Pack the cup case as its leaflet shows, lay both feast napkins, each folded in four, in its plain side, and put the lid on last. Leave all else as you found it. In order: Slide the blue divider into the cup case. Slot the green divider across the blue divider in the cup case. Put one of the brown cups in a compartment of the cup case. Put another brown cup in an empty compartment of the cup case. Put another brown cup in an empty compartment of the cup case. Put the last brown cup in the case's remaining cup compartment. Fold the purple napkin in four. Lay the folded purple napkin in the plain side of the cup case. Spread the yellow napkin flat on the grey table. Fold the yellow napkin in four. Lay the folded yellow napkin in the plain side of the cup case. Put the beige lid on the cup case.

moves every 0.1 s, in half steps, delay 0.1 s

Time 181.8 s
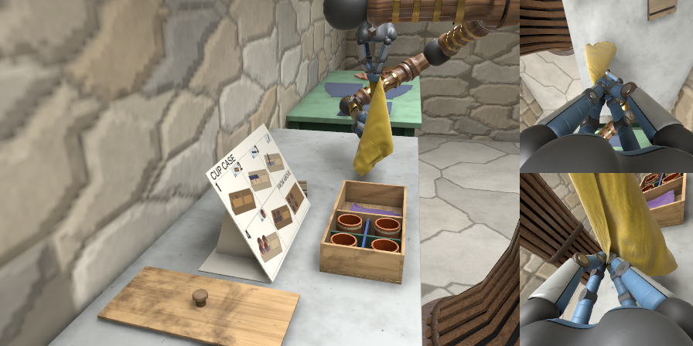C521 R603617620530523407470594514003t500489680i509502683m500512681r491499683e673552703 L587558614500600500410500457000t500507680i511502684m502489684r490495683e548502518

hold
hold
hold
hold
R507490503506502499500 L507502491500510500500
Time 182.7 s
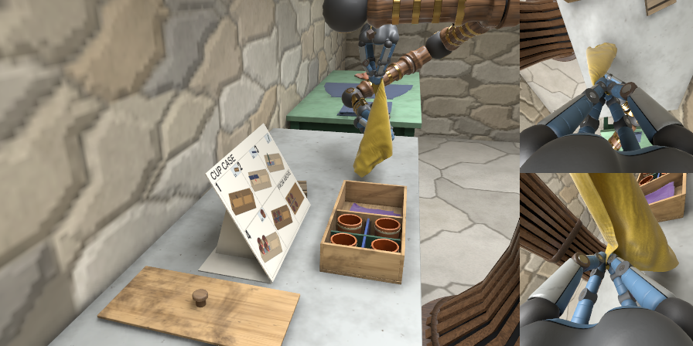C521 R606612622529533410473593526003t500489680i509502683m500512681r491499683e677542708 L589560611500600500404500473000t500507680i511502684m502489684r490495683e547503516

R542418536557512491500e569408530 L537528452499574496500e494526477
R544414534563516490500e570424519 L538526447499574494500e495528470
R543414532567518490500e557436513 L538526447498572490500e497530468
R541416528569518491500e533452507 L536520448500568486500e497532466
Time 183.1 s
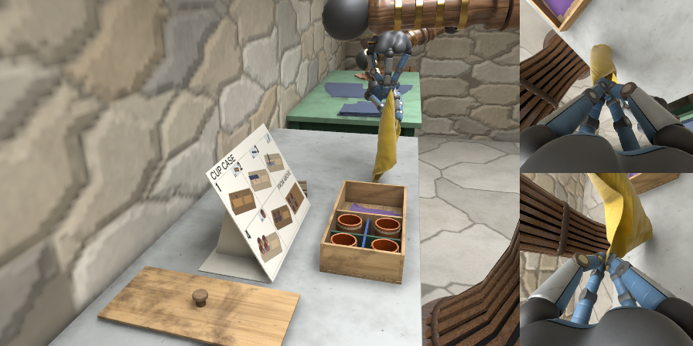C521 R614597631524567430483574565003t500489680i509502683m500512681r491499683e692520716 L597567601502600500404502527000t500507680i511502684m503489684r490495683e546508510

R538418522571520491500e505460505 L537516450500562484500e499536470
R535424517570520493500e473428506 L533512452501556482500e499534466
R530430513564518496500 L530510457501548480500
R524448508550514496500e445376500 L523506466500536484500
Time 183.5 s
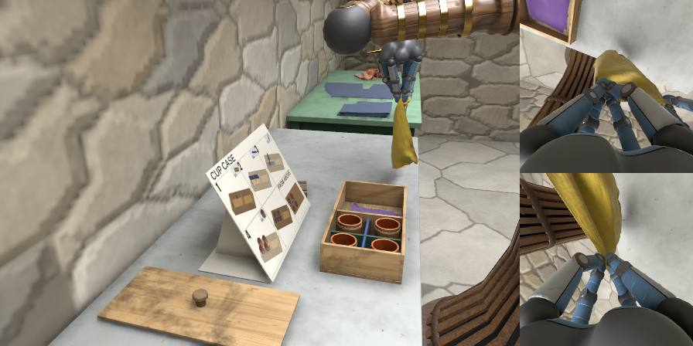C521 R623580639520593470498531595002t500489680i509502683m500511681r491499683e695507717 L605571590513599497428512568000t500507680i511502684m503489684r490494683e546515503

R517466503532510497500e454408493 L517502477500522490500
R510484502514504498500e475458494 L508500489501510496500
hold
L501500496498500500500
